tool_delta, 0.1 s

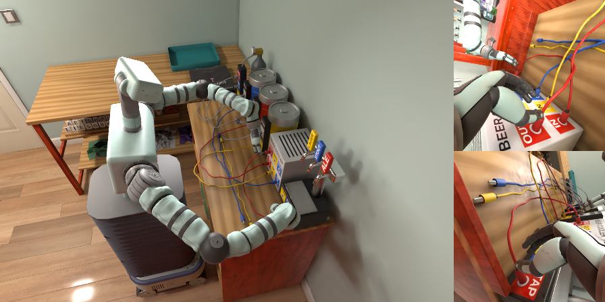R 213 1040 608, 36 93 9, -43 8 90, 21, tips 13 23 104, 20 58 105, 5 56 105. L 147 955 923, 36 93 7, 0 -7 100, 22, tips 12 -22 104, 20 -57 105, 6 -57 105. Base. Camera 1114, -1 72 69, 100 1 0

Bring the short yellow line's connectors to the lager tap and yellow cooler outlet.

R506503481503500510499t500499500i500498499m500500500 L505498481497500490499t500500500i500501501m500501500 B500500500
